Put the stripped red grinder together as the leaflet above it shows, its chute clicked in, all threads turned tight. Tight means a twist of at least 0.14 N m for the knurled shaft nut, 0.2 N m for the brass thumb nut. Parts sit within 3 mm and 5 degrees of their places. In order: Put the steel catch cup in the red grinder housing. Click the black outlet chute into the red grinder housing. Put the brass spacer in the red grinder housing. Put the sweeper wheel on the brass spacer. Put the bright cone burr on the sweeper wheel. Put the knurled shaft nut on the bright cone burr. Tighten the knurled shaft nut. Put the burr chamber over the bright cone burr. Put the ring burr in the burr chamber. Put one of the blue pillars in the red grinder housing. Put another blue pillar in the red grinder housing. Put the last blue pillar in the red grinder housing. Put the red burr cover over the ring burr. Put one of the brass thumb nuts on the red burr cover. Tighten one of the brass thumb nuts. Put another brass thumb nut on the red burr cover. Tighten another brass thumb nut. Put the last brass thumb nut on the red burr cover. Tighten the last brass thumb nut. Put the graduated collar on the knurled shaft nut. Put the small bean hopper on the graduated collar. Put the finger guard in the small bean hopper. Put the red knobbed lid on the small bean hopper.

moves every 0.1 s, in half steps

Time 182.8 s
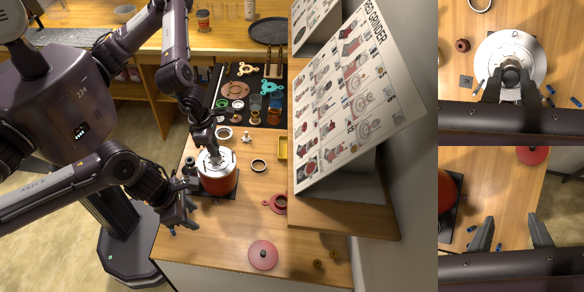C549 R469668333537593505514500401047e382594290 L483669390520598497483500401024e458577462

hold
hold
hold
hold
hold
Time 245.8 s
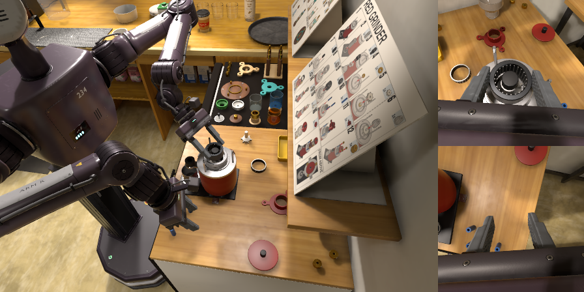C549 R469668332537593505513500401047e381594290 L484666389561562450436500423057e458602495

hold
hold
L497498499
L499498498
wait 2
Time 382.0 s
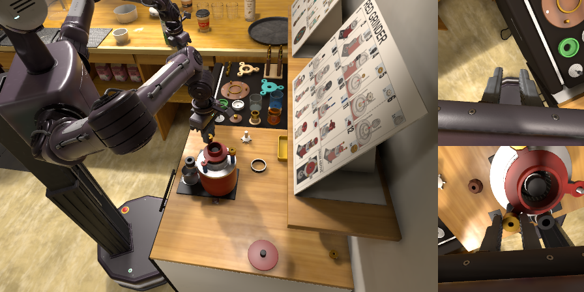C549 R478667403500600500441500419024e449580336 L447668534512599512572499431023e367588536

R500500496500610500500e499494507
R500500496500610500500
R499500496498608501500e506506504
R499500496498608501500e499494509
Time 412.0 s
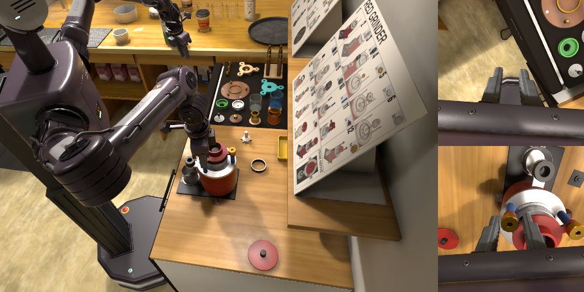C549 R474667380500600500492500600032e439586315 L447668534512599512572499431023e367588537

hold
R497500499500454500500
R497500499500406500500e499488507
R497500499500390500500
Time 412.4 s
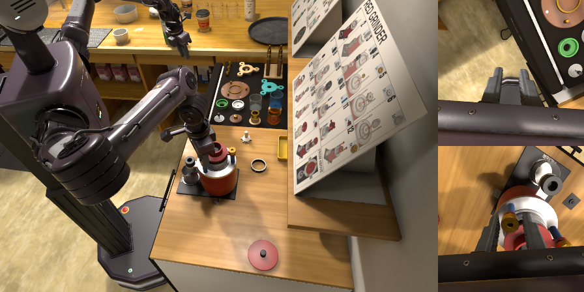C549 R474667379499600500450500586032e439585315 L448668534512599512572499431023e367588537

R497498499500392500500
R497498499502390499500e499490507
R499498498502390499500
R499498498500390500500e497484508
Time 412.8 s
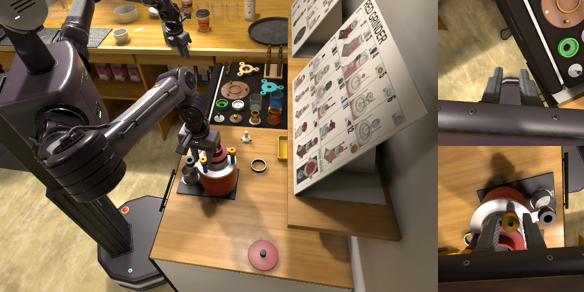C549 R473667379499600500402499521032e438583316 L448668534512599512572499431023e367588537

R497500499500390500500
R497498499499392498500
R497500499500392500500e499488507
R497500499500390500500
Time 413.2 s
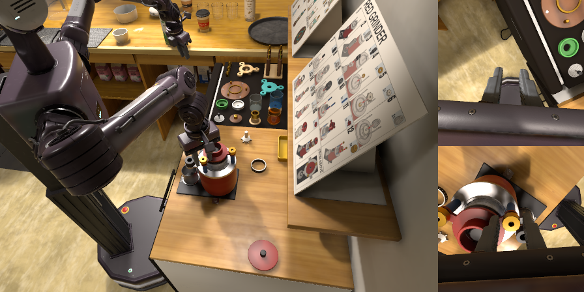C549 R473667380499600500418499442032e437580317 L448668534512599512572499431023e367588537

R497498499502390499500e497488508
R497498499502390499500
R499498498500390500500e497486510
R499500496500390500500
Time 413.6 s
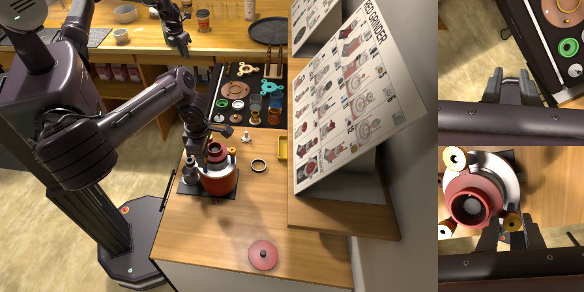C549 R474667379500600500488500401032e436578318 L447668534512599512572499431023e367588537

R497500499500392500500e505504502
R497498499500390500500
R499498498502390499500
R499500498502390499500e503502501
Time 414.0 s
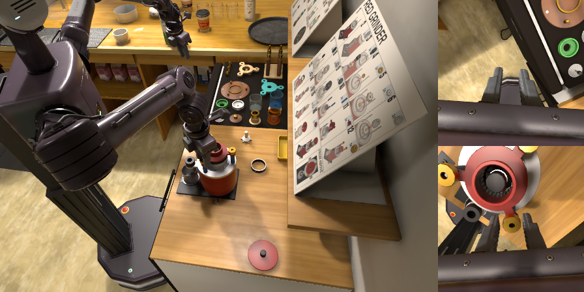C549 R474667380500600500566500424032e436578318 L448668534512599512572499431023e367588537

R497500499500390500500
R497498499500392500500
R497498499500392500500
R497500499500390500500e507506501
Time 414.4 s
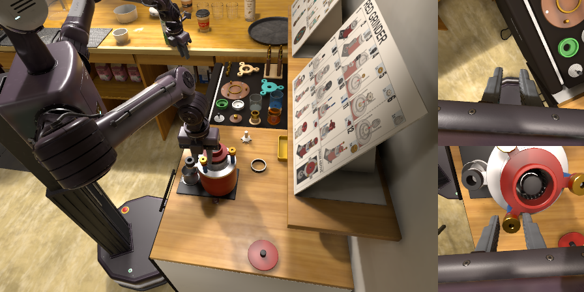C549 R473667380500600500600500497032e435577318 L448668534512599512572499431023e367588537

R499500498500390500500
R499498498500390500500
R497498497500390500468
R497500499501390502500
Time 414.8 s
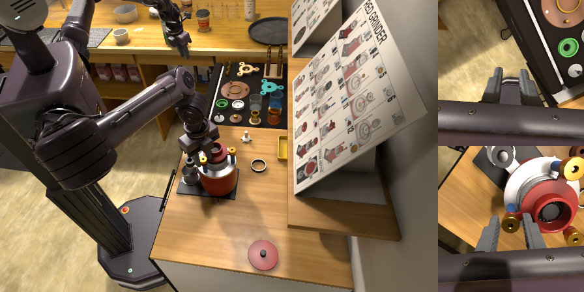C549 R473667380500600500569500572032e436578318 L448668534512599512572499431023e367588537

R497498499500406500500e503502503
R497498499500484500500
R500498500502564499500
R500498500500602500500
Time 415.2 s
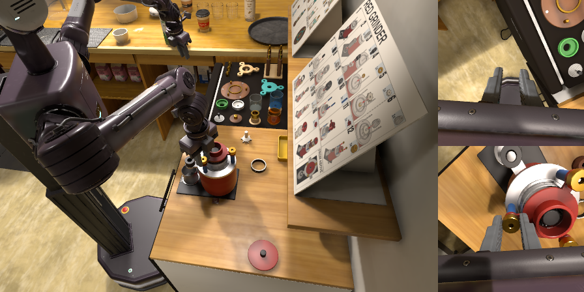C549 R473667379500600500572500569023e436579317 L448668534512599512572499431023e367588537

R500498500500610500500
R499498498500610500500e506504500
R499498498500610500500e501496504
R497498499499610498500
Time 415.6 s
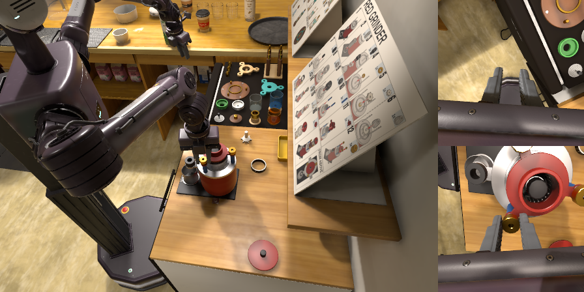C549 R474667380499600500600501492023e437581316 L447668534512599512572499431023e367588537

R497498499499610498500
R497498499500608500500e507508501
R497498499500608500500
R496498500500608500500
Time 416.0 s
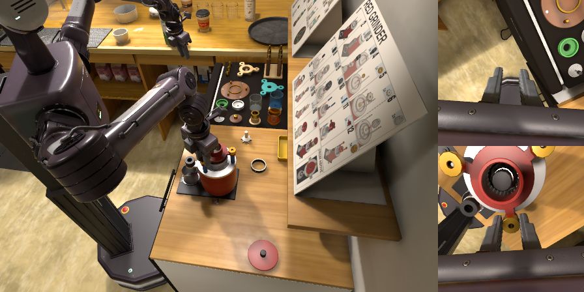C549 R474667379500600500562500422023e438583316 L448668534512599512572499431023e367588537

R496498500500610500500e508506503
R496498500500610500500
R496498500500608500500
R496498500498608501500e505498507
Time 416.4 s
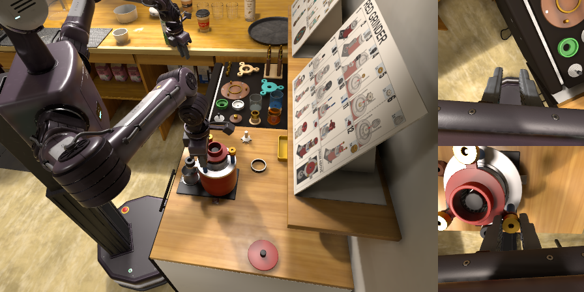C549 R474667379500600500484500401023e439586315 L448668534512599512572499431023e367588537

R496498501498610501500
R496498501500610500500e503496507
R496498501500608500500e497484510
R496498501500608500500
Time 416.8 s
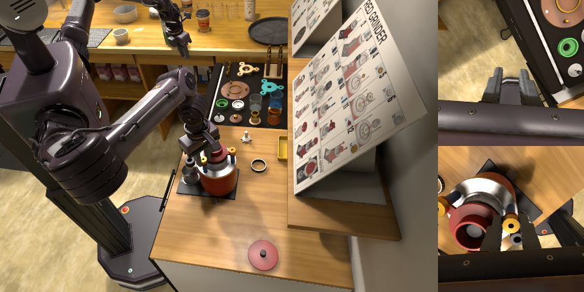C549 R474667379500600500417500445023e438584315 L448668534512599512572499431023e367588537

R497498503500610500500e506502504
R497498503500610500500
R497498503500608500500e505500507
R497498503500608500500e499488509
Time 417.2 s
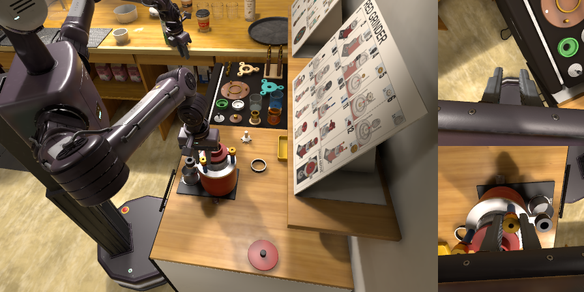C549 R473667379500600500403500524023e439585315 L448668534512599512572499431023e367588537

R497498503500610500500
R499498503500610500500e506502504
R499498503500608500510
R499498503500608500509e505506502
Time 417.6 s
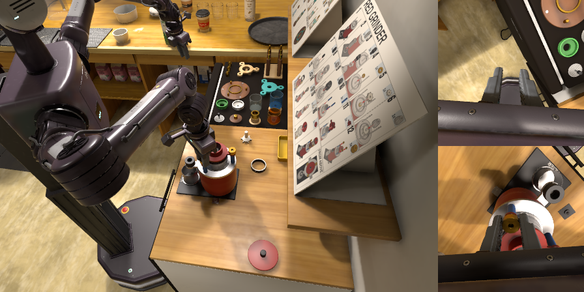C549 R473667379500600500452500588023e439585315 L447668534512599512572499431023e367588537

R499498503500602500500
R499498503500564500500
hold
hold
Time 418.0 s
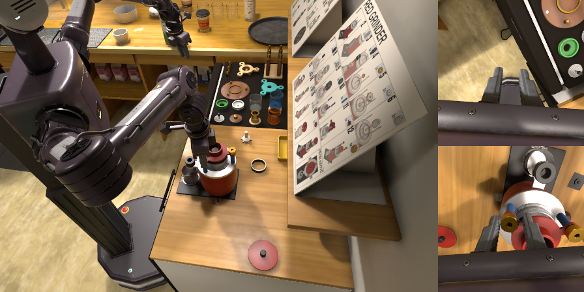C549 R474667380499600500489500599032e440586315 L448668534512599512572499431023e367588537

hold
hold
hold
R499500498
hold
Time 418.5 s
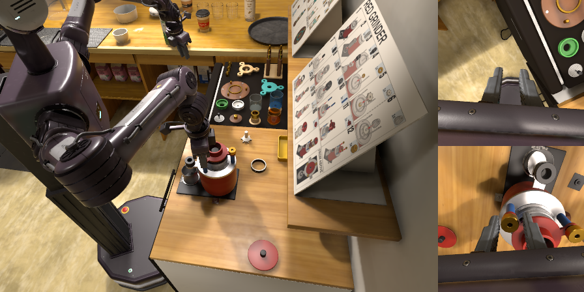C549 R473667380499600500488500599032e440586315 L447668534512599512572499431023e367588537

hold
R497498499500456500500e500492504
R497498499502410499500
R497498499502392499500e498488505
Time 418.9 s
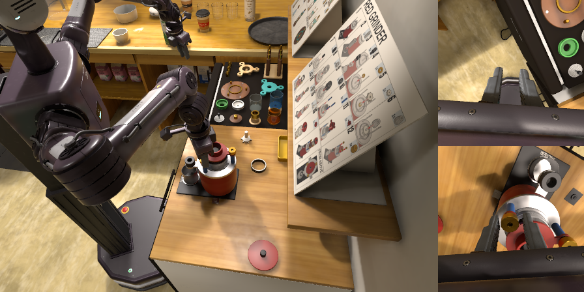C549 R474667380499600500457500590032e439585315 L448668534512599512572499431023e367588537

R497500499500390500500
R497500499500392500500
R499500498500392500500e499490507
R499498498500390500500
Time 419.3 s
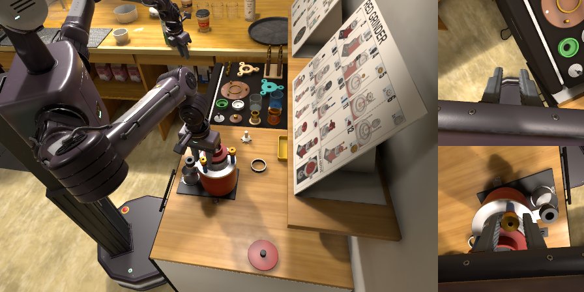C549 R474667380499600500404499529032e438583316 L448668534512599512572499431023e367588537

R497498499500390500500e497486508
R497498499502392499500
R497498497502392499500
R497500497500392500500e497484508
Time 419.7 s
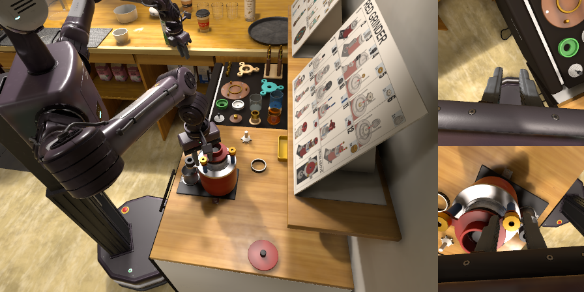C549 R473667380499600500414500449032e437582316 L447668534512599512572499431023e367588537

R497500499500392500500
R497498499502390499500
R499498498502390499500e497488508
R499498498499392498500
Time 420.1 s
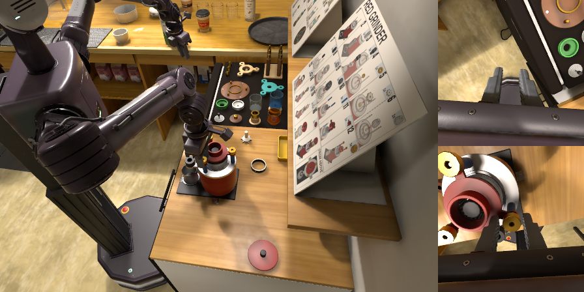C549 R473667380499600500479500402032e436578317 L448668534512599512572499431023e367588537

R497500499499392498500e506502504
R497500499500392500500
R499500498501392502500
R499498498500392500500
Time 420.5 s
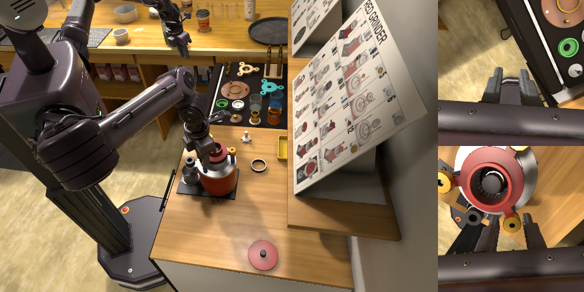C549 R474667380500600500557500418032e436578318 L448668534512599512572499431023e367588537

R497498499502390499500e504506500
R497498499502390499500
R497500497500392500500
R497498497500392500500
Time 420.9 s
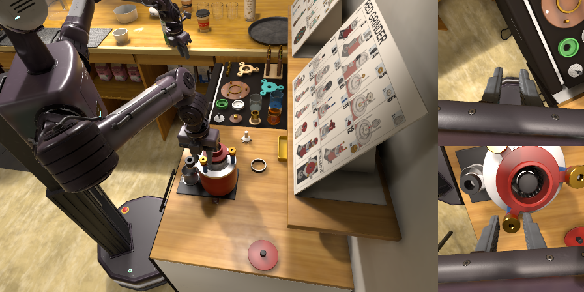C549 R473667379500600500599500487032e436578317 L447668534512599512572499431023e367588537

R497498499500392500500e504502505
R500500500500390500500
R499500498500390500468
R499498498500392500500
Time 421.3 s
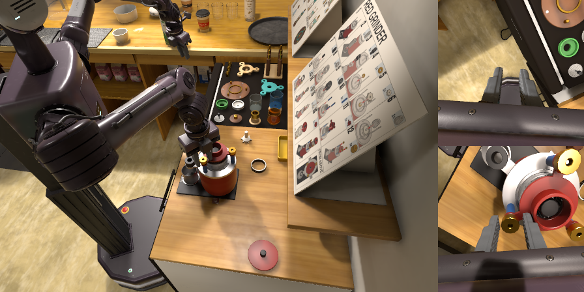C549 R474667380500600500577500564032e436578318 L448668534512599512572499431023e367588537

R497498499500406500500
R497498499500482500500e501494508
R498498501500566500500
R498498501500604500500
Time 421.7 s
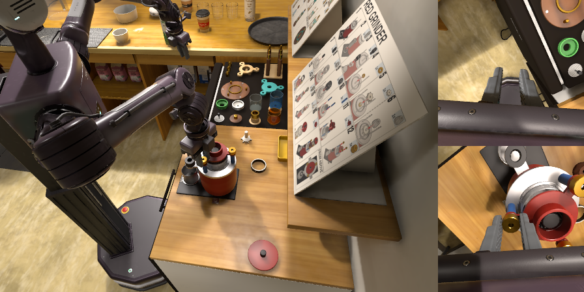C549 R473667379500600500566500575024e436578318 L448668534512599512572499431023e367588537

R498498501500610500500e508510499
R498498501500610500500
R498498501500608500500
R497498499500608500500e508508499
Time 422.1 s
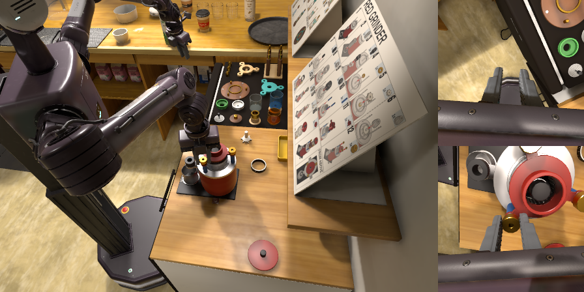C549 R474667379500600500600500502024e437581317 L448668534512599512572499431023e367588537

R497498499500610500500
R497498499500610500500
R497498499500608500500e507508501
R497498499500608500500
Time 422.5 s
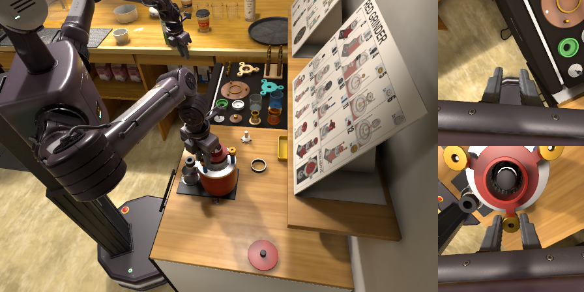C549 R474667379500600500569500428024e438583316 L448668534512599512572499431023e367588537

R496498501500610500500
R496498501500610500500e506506504
R496498501500608500500
R496498501498608501500
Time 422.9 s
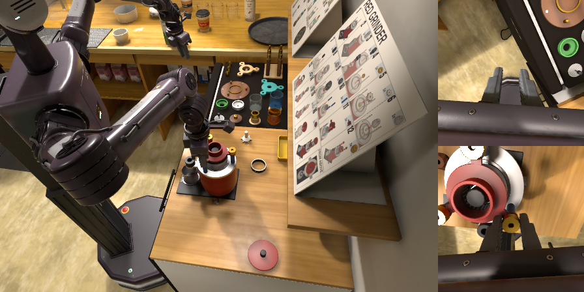C549 R474667379500600500493500400024e439585315 L448668534512599512572499431023e367588537

R496498501498610501500e501490508
R496498501500610500500e497484510
R496498501500608500500
R496498501500608500500
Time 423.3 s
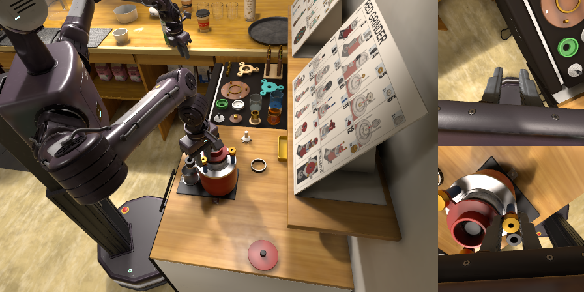C549 R474667379500600500422500437024e438584315 L448668534512599512572499431023e367588537

R496498501500610500500e508508503
R496498501500610500500e501492508
R497498503500608500500e500486511
R497498503500608500500
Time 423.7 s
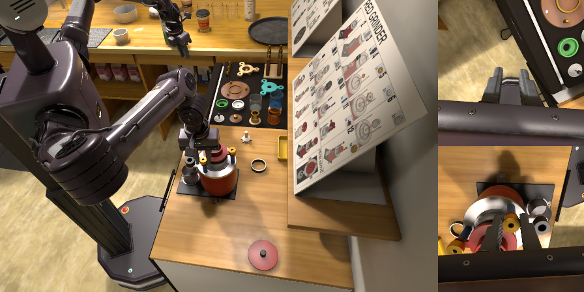C549 R474667379500600500401500515024e438584315 L448668534512599512572499431023e367588537

R499498503500608500500e506504504
R499498503500608500500
R499498503500610500510e504500505
R499498503500610500508
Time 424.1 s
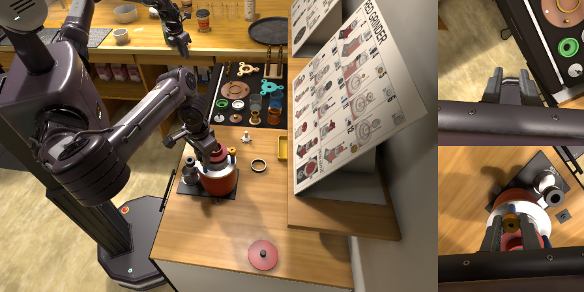C549 R473667379500600500444500583024e439585315 L447668534512599512572499431023e367588537

R499498503500602500500e505502502
R498498501500564500500
R497500499
hold
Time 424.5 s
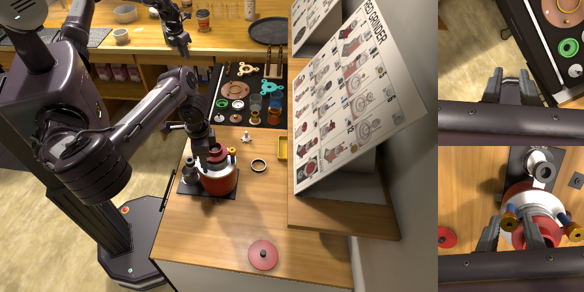C549 R474667380499600500490500599032e440586315 L448668534512599512572499431023e367588537

hold
hold
hold
hold
R497498499502454499500
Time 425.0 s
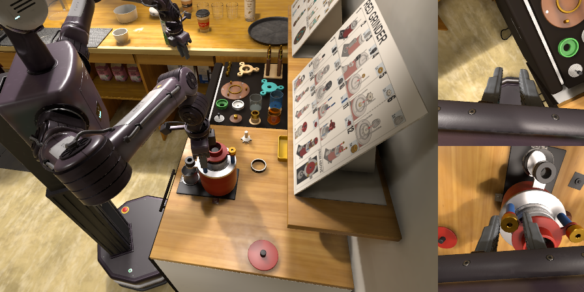C549 R474667380499600500489500599032e440586315 L448668534512599512572499431023e367588537

R497498499502408499500e498490505
R499500496500394500500
R497500499500392500500
R497500499500390500500e499488507
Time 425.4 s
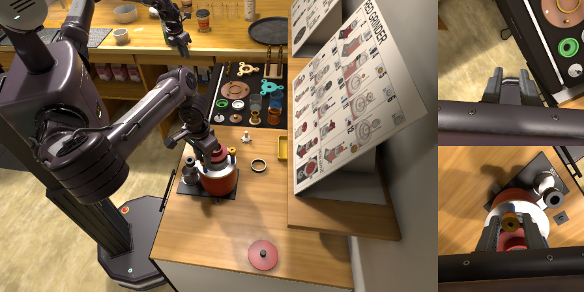C549 R473667380499600500425500566032e439584315 L447668534512599512572499431023e367588537

R497498499500390500500
R497498499500390500500
R497498499502392499500e497488508
R499498498502392499500
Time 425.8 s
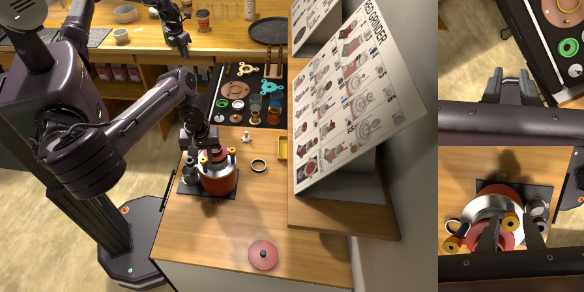C549 R473667380499600500401499489032e438582316 L448668534512599512572499431023e367588537

R499498498500390500500
R497500499500390500500e497486510
R497500499502392499500
R497498499502392499500
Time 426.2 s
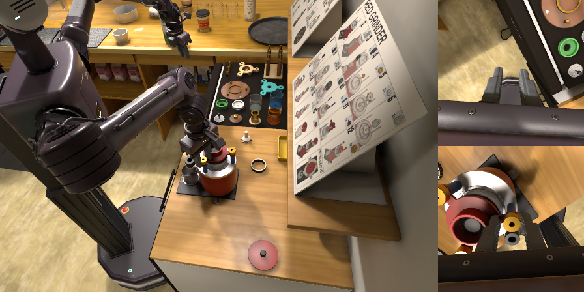C549 R474667380499600500441500419032e436579317 L448668534512599512572499431023e367588537

R497498497500390500500
R499498496499390498500
R499500498500392500500
R497500499500392500500
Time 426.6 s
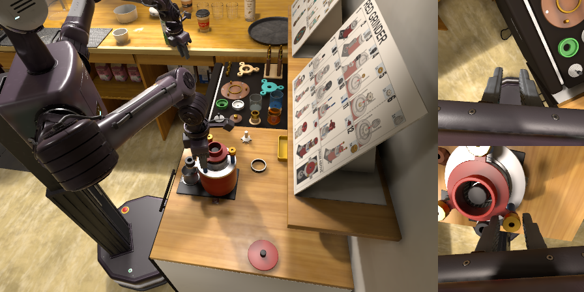C549 R473667379500600500520500402032e436578318 L448668534512599512572499431023e367588537

R498498501502390499500
R497498499502390499500e506510500
R499500496500392500500
R499500498500392500500
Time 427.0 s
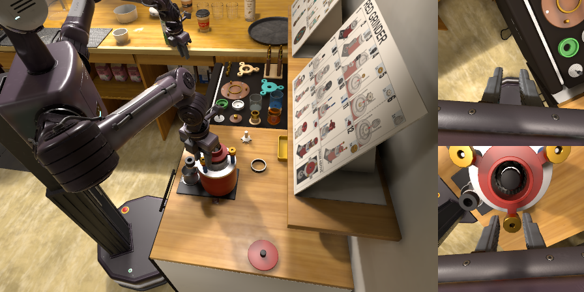C549 R473667380500600500586500448032e436579317 L447668534512599512572499431023e367588537

R497498499500390500500
R497498499500390500500e505504502
R497498499500392500500
R499500498501392502500
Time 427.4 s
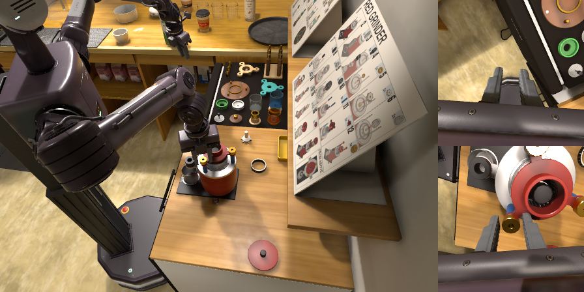C549 R473667380500600500596500528032e436579317 L447668534512599512572499431023e367588537

R499500498501390502468
R497500499500390500500
R497498499502398499500e503500503
R497498499500438500500
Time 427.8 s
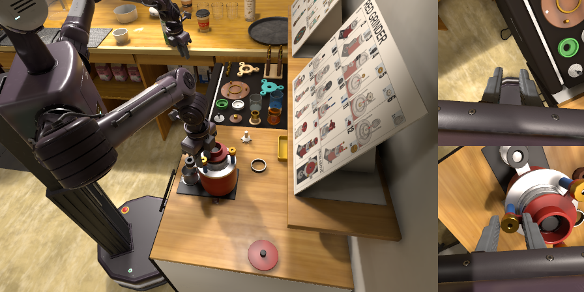C549 R474667380500600500546500589028e436578318 L448668534512599512572499431023e367588537

R497498497500478500500
R500498500
hold
hold
hold
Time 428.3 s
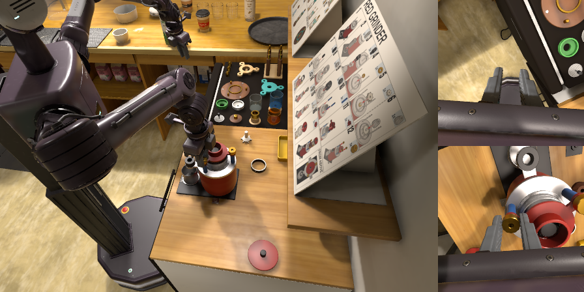C549 R473667379499600500537500593024e436578318 L447668534512599512572499431023e367588537

R500498500500548500500
R500498500500594500500
R500498500499608498500
R500498500499610498500
